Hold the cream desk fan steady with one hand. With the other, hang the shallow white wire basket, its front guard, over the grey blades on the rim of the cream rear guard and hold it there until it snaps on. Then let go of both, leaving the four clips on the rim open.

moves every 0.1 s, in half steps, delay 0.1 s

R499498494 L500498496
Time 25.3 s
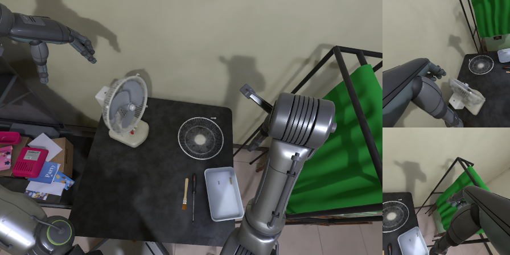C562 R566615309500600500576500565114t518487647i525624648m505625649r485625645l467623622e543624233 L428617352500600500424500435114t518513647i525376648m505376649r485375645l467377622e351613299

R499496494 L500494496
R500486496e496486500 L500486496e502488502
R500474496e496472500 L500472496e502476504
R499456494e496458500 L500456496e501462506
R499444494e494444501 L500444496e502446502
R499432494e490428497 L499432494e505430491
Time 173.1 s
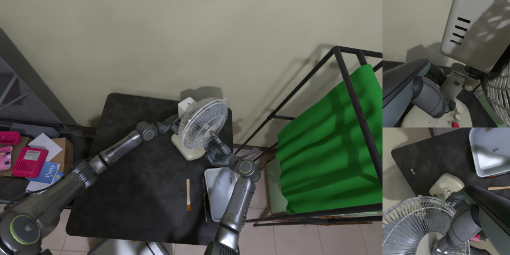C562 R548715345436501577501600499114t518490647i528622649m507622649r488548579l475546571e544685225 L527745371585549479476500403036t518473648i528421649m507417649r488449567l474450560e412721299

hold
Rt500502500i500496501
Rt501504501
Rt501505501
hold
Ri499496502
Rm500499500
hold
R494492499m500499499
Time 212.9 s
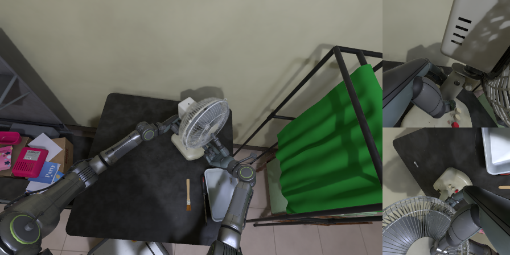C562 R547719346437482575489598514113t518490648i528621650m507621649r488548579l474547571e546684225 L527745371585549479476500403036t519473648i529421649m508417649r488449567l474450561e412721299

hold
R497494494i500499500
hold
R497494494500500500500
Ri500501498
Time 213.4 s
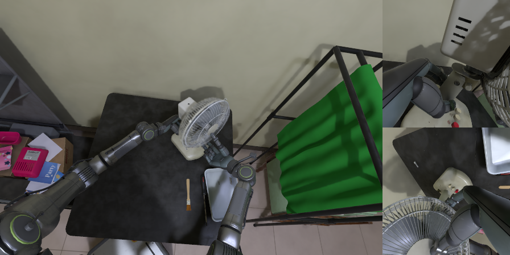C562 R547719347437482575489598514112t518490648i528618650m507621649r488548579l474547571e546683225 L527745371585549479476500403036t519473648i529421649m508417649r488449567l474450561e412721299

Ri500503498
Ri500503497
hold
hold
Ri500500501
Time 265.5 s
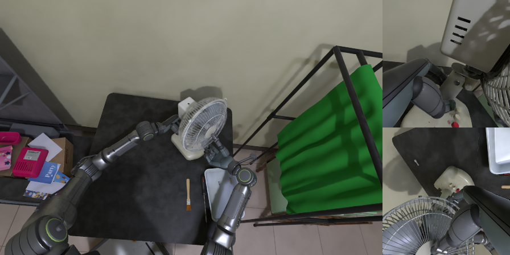C562 R548719347437478575485597517114t517491648i529625648m508620649r489548578l475547570e547718225 L527745371585549479476500403036t519473648i529421649m508417649r488449567l474450561e407747311

R496496500
R494498501502500502500
R494498503504500503500
R494500503
R494500503504500503500
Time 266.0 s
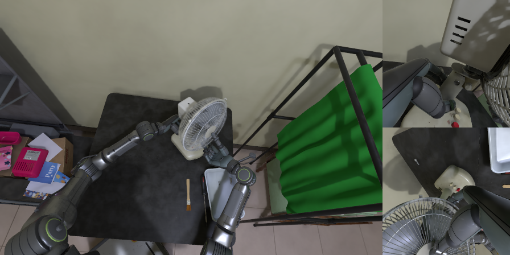C562 R547719348437477574485597517114t518487647i528624649m508624649r489548578l474547571e547717226 L527745371585549479476500403036t519472648i529421649m508417649r488449567l474450561e407747311

R494498501504500503500
R494498501504500503500
R494498501504500503500t500501500
Ri500499500
hold
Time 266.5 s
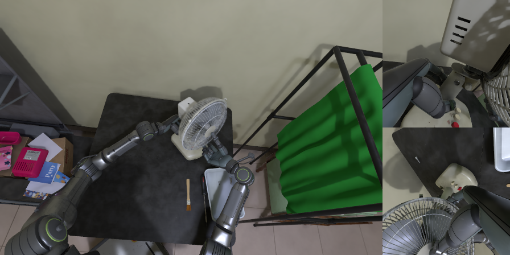C562 R546719349438473574482596520114t518487647i528624649m508624649r489548578l474547571e546717226 L527745371585549479476500403036t519472648i529421649m508417649r488449567l474450561e407747311

hold
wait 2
R498498496498500500500
R500502496496500500500
R501506494492502499500i500501500
R503506492490502497500
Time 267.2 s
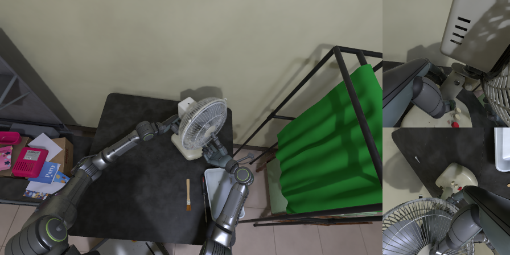C562 R546720349438473574482596520114t518487646i528622649m508624649r489548578l474547571e546717226 L527745371585549479476500403036t519472648i529421649m508417649r488449567l474450561e407747311

R505504489485500494500t500501500i500503499
R506502487485500492500 Lt506458484i497519494m499525489
R506496487483500490500
R505494487483500490500t500501500
R503492490487500492500t500503501 L500496496
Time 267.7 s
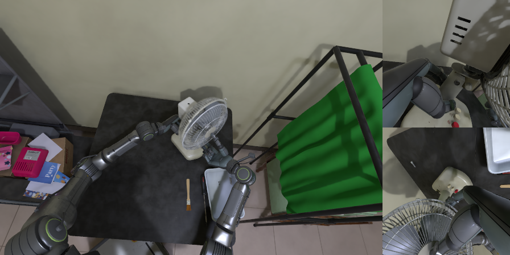C562 R547721348438482576485598511114t518487646i528623649m508624649r489548578l474547571e547717226 L527745371585549479476500403036t519473648i529421649m509417649r488449567l474450561e407747311

Rt500505501
hold
Rt501504501
hold
hold
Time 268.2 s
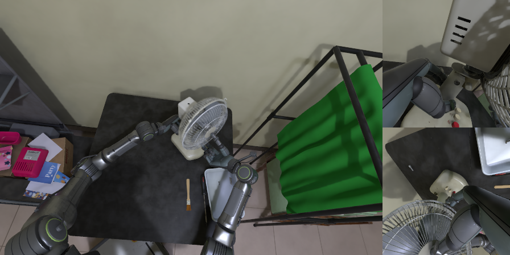C562 R548721347437488577489599506114t518489647i528623649m508624649r489548578l474547571e547716227 L527745371585549479476500403036t519472648i529421649m509417649r488449567l474450561e407747311

hold
hold
hold
hold
hold
hold
hold
hold
hold
hold
hold
hold
hold
hold
hold
hold
hold
hold
hold
hold
hold
Rt501503501
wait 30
R498500498504500502500
R496500500508500503500t501503500
R494502501510500503500
R492500501510500503500t500506501i500498500m500497500
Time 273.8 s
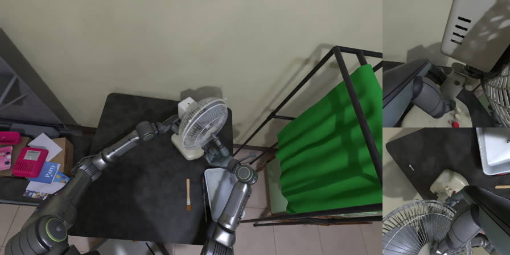C562 R548721347437486577488599508114t519489647i528623649m508624649r489548578l474547571e547716226 L527745371585549479476500403036t519472648i529421649m509417649r488449567l474450561e407747311

R494498499508500503500
R496498498508500503500t499507503i500501500m500496500
R496498498506498503500t499507503i500499500
R496498498t499506502i501501499
Rt498504501i500503499
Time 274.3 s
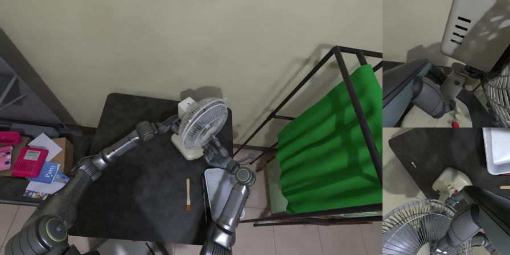C562 R547722347438480576486598514111t519492648i528620650m508621649r489548578l474547571e546718225 L527745371585549479476500403036t519472648i529421649m509417649r488449567l474450561e407747311

R496496497502500500500t499506501i500501500m500498500r499500499l500500499
R496494497500500498500t499508501m500497500r499500496l501500497
R496492497t499507501i500499500
R498490496496500497500r500500496l501501497
R498488496495500495500t500506501r500500497l501501497
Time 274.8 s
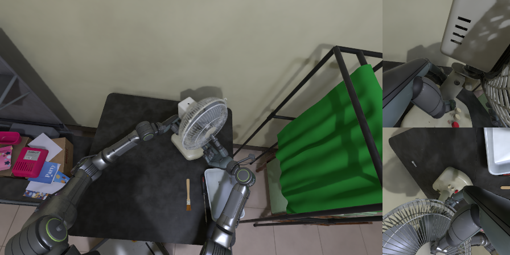C562 R547722347437479575485598515108t518494649i528620650m508620649r488548575l475547568e546718225 L527745371585549479476500403036t519472648i529421649m509417649r488449567l474450561e407747311

R500486496493500495500r500501497
R500486496495500495500r500501497l500500497
Rt499504500r500501497l500501498
R498492498498500496500t499503500r500501498
Rm500497500r500501500
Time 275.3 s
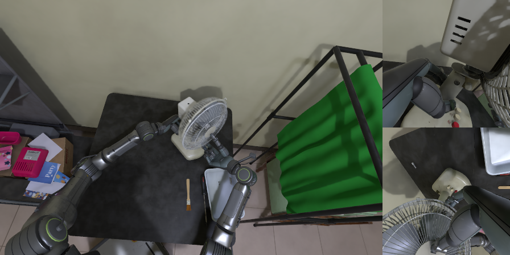C562 R547721347437483576488599512107t519495649i528621649m508620649r488549571l475548564e547718226 L527745371585549479476500403036t519472648i529421649m509417649r488449567l474450561e407747311

Rt499502500i500499500m500498500l500499501
Rt500501500r500500502l500499502
Ri500501500r500499503l501499503
Rm500499500r500499503
Rt499501500r500499503l501499502
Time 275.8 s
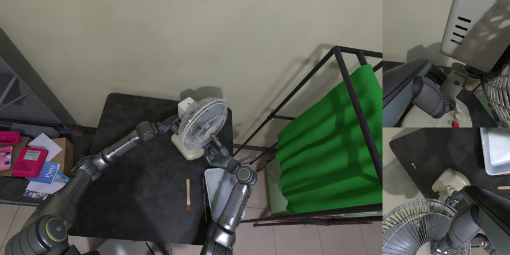C562 R547721347437484576488599511109t518494648i528622649m508620649r488549573l475548566e547717226 L527745371585549479476500403036t519472648i529421649m509417649r488449567l474450561e407747311

Rl500500502
Rr500500502
R498496496500500500500t500504502i500498501m500497501l500500501
R498498496502500502500t500509502i500496501m500495501r500501498l500500498
R498500496t500511502i500495501m500494501r500500497l501501497
R498502496504500502500i500496501r500500497
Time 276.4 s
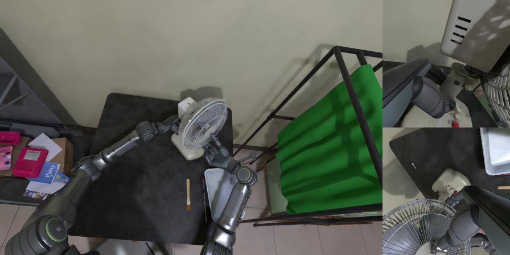C562 R548721347437483576488599512106t518495649i528619650m508619649r488549574l474547567e547717226 L527745371585549479476500403036t519472648i529421649m509417649r488449567l474450561e407747311

R498502496504500502500r500500497l501501497
R498502498504500502500t500508501m500496500r500501497
R496502498504500503500i500499500r500501497l500500497
R496502498r499501497l500501497
R498502496504500502500i500499500r499501497
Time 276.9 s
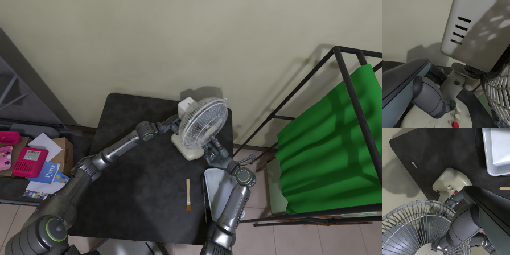C562 R548722347438480575486598515098t518500649i528615651m508615649r489549570l475548563e547719225 L527745371585549479476500403036t519472648i529421649m509417649r488449567l474450561e407747311

R498502496504500502500t500507500m500498500l500501498
R498502496504500502500r500501498
R498502496504500503500t500506500i500500499m500498500r500502499
R498502496504498503500t500506501i500500499m500497500
R498504496504498503500i500499499
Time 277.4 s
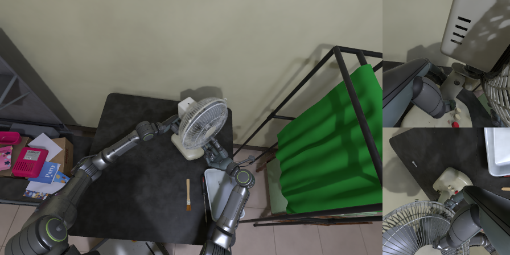C562 R548723346438476575484597517091t518503649i528612652m508613649r488551567l474550561e546720224 L527745371585549479476500403036t519472648i529421649m509417649r488449567l474450561e407747311

R498504496506500503500i500500499
R498504496506500503500t500505500i500501498
R498504496506500503500
R500502496506500503500t500501500i500502498m500501500
R500502496i500501499r500499501l500500502
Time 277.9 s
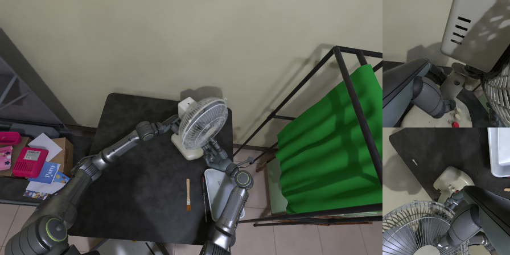C562 R547724346438472573481596521087t518507649i528612650m508611649r488552567l474550561e546721223 L527745371585549479476500403036t519472648i529421649m509417649r488449567l474450561e407747311

Rm500499500r500499502l501499502
Rt500502500i500499500r500499503l501499503
Rt500503500i500498500m500498500r500499501l501499501
Rt500504500m500498500
Rt500505499i500498500m500497499r500501498l500501499
Ri500498500l500501498
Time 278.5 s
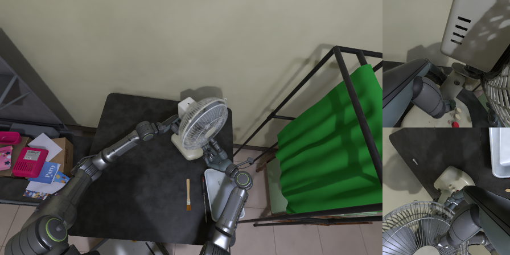C562 R547725346439470573481595523083t518509649i528610650m508609649r488551569l474549562e546722223 L527745371585549479476500403036t519472648i529421649m509417649r488449567l474450561e407747311

Rt500500499i500499500m500499500l500501499
Rt500502499i500497499m500497500r500499501l500500501
Rt500502500i500497500m500496501l501499502
Rt500503500i500496500m500495500r500499502
Rt500504500i500496500m500494500
Rt500503500m500496500r500499502l501500502
R498496496498500498500t500499500i500499500m500498500r500499502l501499504
R498498498500500498500t500494500i500501500m500501500r499500505l500499504
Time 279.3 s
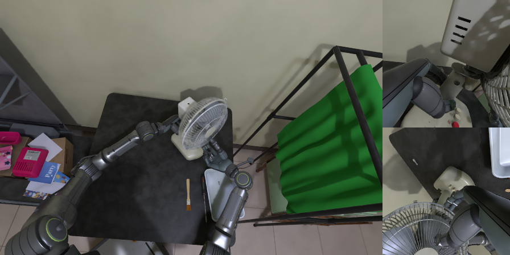C562 R548725346439470573481596523076t518512648i528606649m508606649r488549571l475548564e546722223 L527745371585549479476500403036t519472648i529421649m509417649r488449567l474450561e407747311

R496500500502500502500t500492500m500502500r500500505
R494502501507500505500t500492500i500501500l500500502
R494502501511500509500m500501500r500500502l500500502
R494502501511500511500t501503500i500499500m500498500r500499502l500499503
R496500498511500509500t501510500i500497500m500496500r500499500l501500500
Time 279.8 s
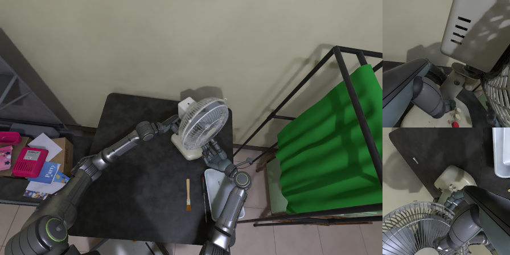C562 R547725347439467572478594526087t517503648i528608649m508608649r488549576l474547569e546722223 L527745371585549479476500403036t519472648i529421649m509417649r488449567l474450561e407747311

R498498498509500507500r500500497l501500498
hold
R498496498504500503500t500506500i500497500m500496500r500500497l500500497
Ri500496500r500501497l500501497
R498494496500500500500t500505500m500495500
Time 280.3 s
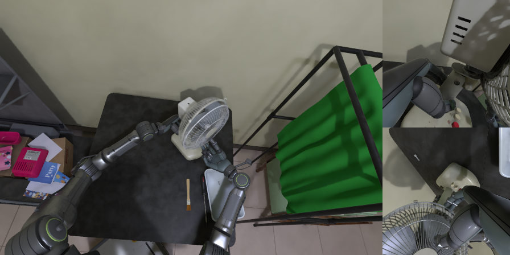C562 R547726347441461570474592530077t518510648i528606649m508605649r488549574l475547567e546722223 L527745371585549479476500403036t519472648i529421649m509417649r488449567l474450561e407747311

R499490494498500496500t500505500i500496500r500501497l500501498
R499486494493500495500 Li497518495
R501484494493500493500t500502500i500498500m500497500
R499482494493500493500t499500500r499500500
R500480496493500495500t500499500m500498500r500500502l501500501
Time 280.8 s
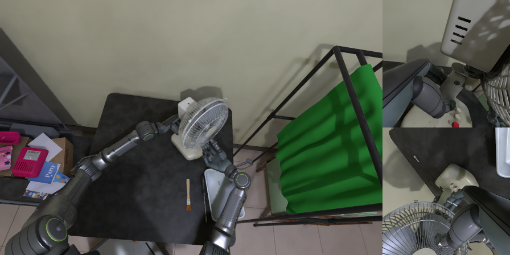C562 R547725347440464571477593527074t518512648i528605649m508605649r488550570l474548564e546722223 L527745371585549479476500403036t519472648i529421649m509417649r488449567l474450561e407747311

R500482496496500497500i500498500r500499503l501499502
Rt500499500i500499500r500499503l501499503
Rr500499503
Rt500499500l500500502
Rm500499500r500500502
R498496496l500500501
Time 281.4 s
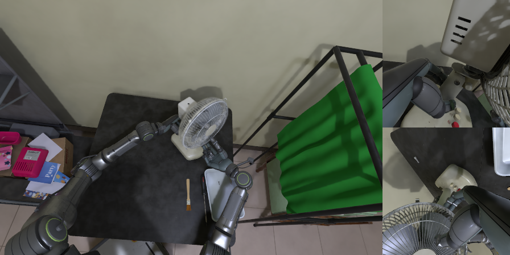C562 R547723347439467572479595525076t518510648i528604649m508604649r488548575l475547568e546721223 L527745371585549479476500403036t519472648i529421649m509417649r488449567l474450561e407747311

hold
Rr500500501l500499501
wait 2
R498498496t500504500i500498500m500497499
R498500496502500502500t500508500i500496500m500495499r500500498l501501498
R498502496504500502500r500500497l501501497
R500502498506500503500t500509500i500495501m500495500r500500497
R498502498507500505500t500506500i500496500r500500497l500501497
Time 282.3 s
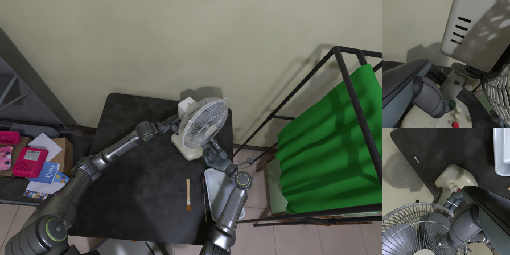C562 R547723347439466572478594526071t518513648i528602649m508602649r489548574l475547567e546722223 L527745371585549479476500403036t519472648i529421649m509417649r488449567l474450561e407747311

R498504498507500505500m500496500r500501497
R498502498507500507500t500505500i500497500m500496500l500501498
R498502498507500507500t500506500i499497500
R498500496507500505500m500496500
Rt501506500i500497500
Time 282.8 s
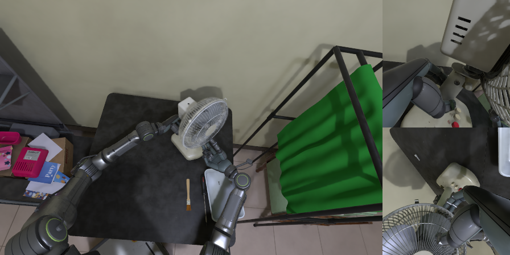C562 R547724347441460570474592530066t518515648i528599649m507599649r489549571l474548564e546722223 L527745371585549479476500403036t519472648i529421649m509417649r488449567l474450561e407747311

R498498496t501506499i500497500m500496500
Ri500496500m500496499
Rt500506499i500496500m500495499
Ri500496500
hold
Rm500496500r499501499
Rt500503500i500498500m500497500
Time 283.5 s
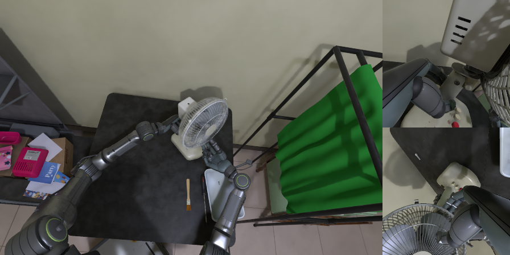C562 R547725347441459570473591532061t518518648i528597649m507597649r488550570l474548564e546722223 L527745371585549479476500403036t519472648i529421649m509417649r488449567l474450561e407747311

Rt500502500m500498500
Rt500501500i500499500r500499501l500499501
Rr500499502l501499502
Rt500501500m500499500r500499503l501499503
Rr500500503
Rt500501500r500500503l500500502
Rl500500502
Rt501500500r500499502
Ri499500500
Rt500504500i500498500m500497500
R498496498t500507500i500497500r500501497l501500498
Rm500496500r500500497l501501497
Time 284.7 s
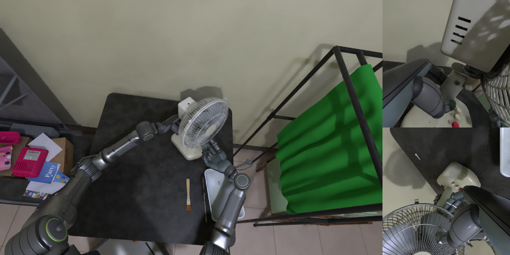C562 R547725347441459570473591532062t518517648i528597649m507596649r488548576l474547568e546722223 L527745371585549479476500403036t519472648i529421649m509417649r488449567l474450561e407747311

R496496498m500496499r500500497
Rr500501497l500501497
R496494498r500501497
Rr500501497l500500497
hold
Rr500501498l500501498
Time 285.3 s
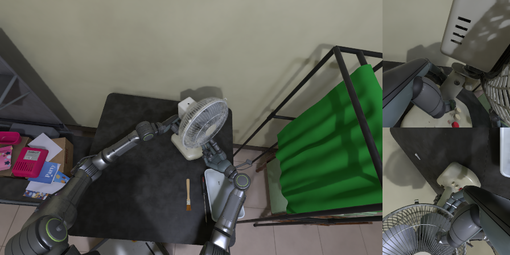C562 R547725347441458570473591532061t518518648i528596649m507596649r488549570l474548563e546722223 L527745371585549479476500403036t519472648i529421649m509417649r488449567l474450561e407747311

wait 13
R496496498
R494496501 L502498496
hold
R492496503 L503498494
R492496503
R490496503 L503500494
R491496505
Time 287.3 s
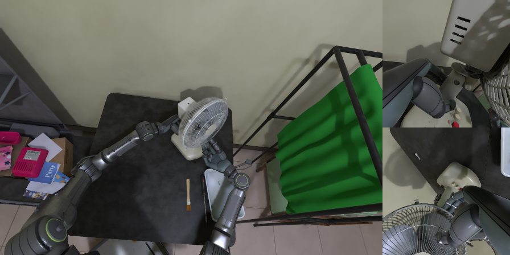C562 R547725347441458570473591532061t518516648i528596649m507595649r488550569l474549562e546722223 L527745371585549479476500403036t519472648i529421650m509417649r488449567l474450561e407747311

L505500491
Rt501508500m500498500
hold
hold
Rm500499500
Rt502509499
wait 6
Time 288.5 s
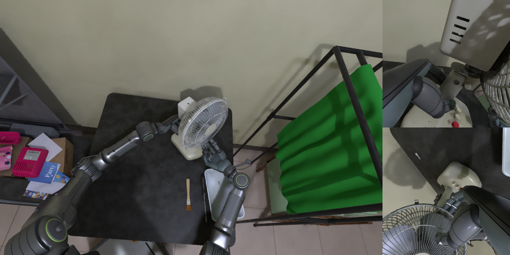C562 R547725347442458569473591532061t518516648i528595649m507594649r488550569l474549562e546721223 L527745371585549479476501403035t519472647i529421650m509417649r488449567l474450561e407748311

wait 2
R490494503 L505502491
R489494505 L507502491
R487494508 L507504491
R487494510 L509504489
R487496510 L509506489
R487496510t501509500i500498500
R487496508 Lt503460485i496522492m498524492
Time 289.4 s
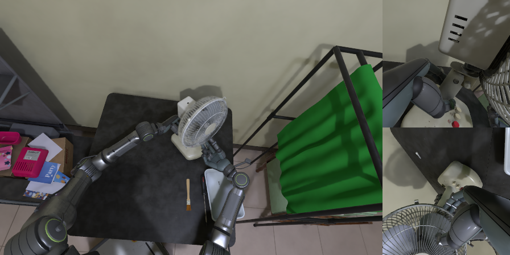C562 R546725348442457569473591533062t518514648i528594649m507594649r488550569l474549562e546721224 L527745371585549480476501403035t520470647i529420650m509416649r488449567l474450561e407748311

Rt500510500m500498500
hold
Rm500499500
L509508489
Rt501510500
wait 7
R490496501 L507506491
R492496499
R496496497 L505504493
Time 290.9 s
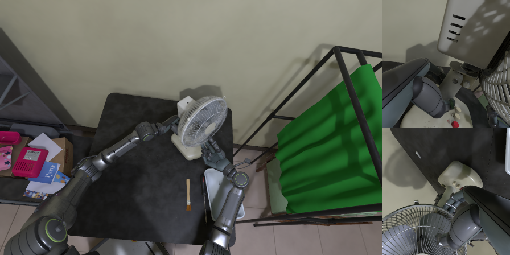C562 R546725348442457569473590533062t517514648i528593649m507593649r488550569l474549562e546720224 L527745371585549480476501403035t519470647i528420649m508415649r488449567l474450561e407748311

R498496496 L505502493
R498496496 L503500496
R499496494 L502500498
R499496492m500497499 L500498498
R501496492 L500498500
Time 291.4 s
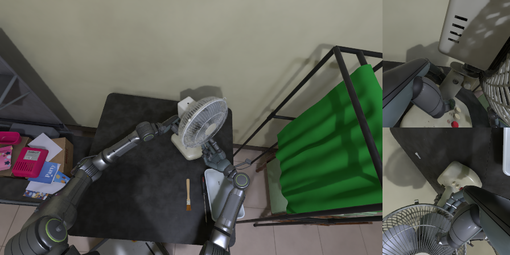C562 R547725347442458569473591532061t518516648i529595650m507595649r488550569l474549562e546721223 L527745371585549479476500403035t519470647i528420649m508416649r488449567l474450561e407748311

Rt501507499i499497499
hold
hold
hold
hold
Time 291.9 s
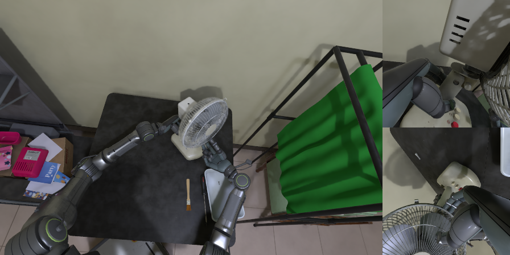C562 R547725347441458570473591532060t518518648i528595649m507595649r488550569l474549562e546722223 L527745371585549479476500403035t518472647i528421649m508417649r488449567l474450561e407747311

R498498498502500502500 Lt505458484i497520493m498522492
R498500498504500503500
R498502498507500505500
R496504498507500505500 L498498498
Rt500506500i500496500m500496500
R498500498
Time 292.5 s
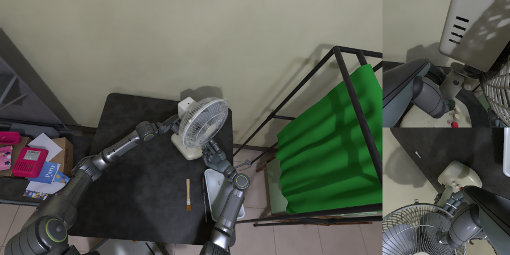C562 R547725347443455568471589535057t518519647i528594649m507593648r488550569l474549562e546722223 L527745371585549479476501403035t518471647i528421649m507417649r488449567l474450561e407747311

R500498496
R501494494t499506500i500497500m500497500
R503494490498500498500i500498500
R505492489496500497500t500504500i500499500m500498500r500500501l501499501
R505492487496500497500t500501500i500501500m500499500r500500502l501499502
